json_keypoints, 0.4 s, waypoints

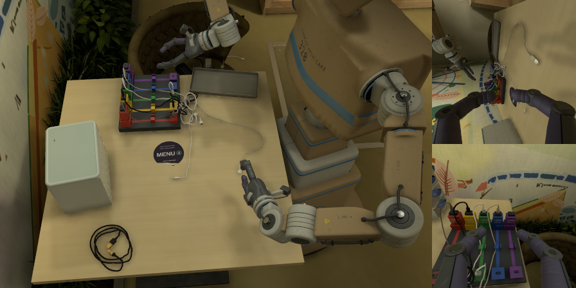R 496 -278 181, 82 -35 -46, -36 -93 6, 50, tips 0 -38 152, 0 28 149. L 400 195 130, -2 -93 -37, 1 37 -93, 22, tips 0 20 130, 0 -19 131. Base. Camera 685 730 1124, -20 -53 -82, -94 34 1
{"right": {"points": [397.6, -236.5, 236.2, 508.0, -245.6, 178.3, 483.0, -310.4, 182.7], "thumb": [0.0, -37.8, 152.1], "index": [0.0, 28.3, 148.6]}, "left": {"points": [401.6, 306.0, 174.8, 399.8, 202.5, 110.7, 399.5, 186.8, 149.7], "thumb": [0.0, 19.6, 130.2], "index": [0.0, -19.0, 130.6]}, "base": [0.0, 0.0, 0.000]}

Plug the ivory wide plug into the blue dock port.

{"right": {"points": [397.5, -236.5, 236.3, 503.1, -257.9, 179.2, 487.7, -297.9, 181.9], "thumb": [0.0, -19.8, 145.8], "index": [0.0, 19.5, 146.9]}, "left": {"points": [401.6, 306.0, 174.9, 399.8, 202.4, 110.6, 399.6, 186.8, 149.7], "thumb": [0.0, 20.2, 130.3], "index": [0.0, -19.4, 131.0]}, "base": [0.0, -0.1, 0.000]}
